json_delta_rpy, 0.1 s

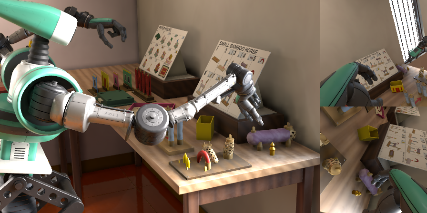R 750 -237 139, 51 -19 -84, 20 97 -10, 60, tips 15 10 124, 23 85 125, 6 84 125, -10 40 66, -21 39 59. L 432 286 363, 30 -47 -83, -87 22 -44, 39, tips 15 -20 124, 24 -74 125, 6 -74 125, -10 -41 66, -21 -39 60. Base. Camera -107 -1527 635, 35 89 -28, 93 -38 -3

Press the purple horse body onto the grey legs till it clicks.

{"right": {"position": {"x": -3.8, "y": 3.6, "z": -3.4}, "rotation": {"roll": 1.6, "pitch": 1.6, "yaw": 0.7}}}
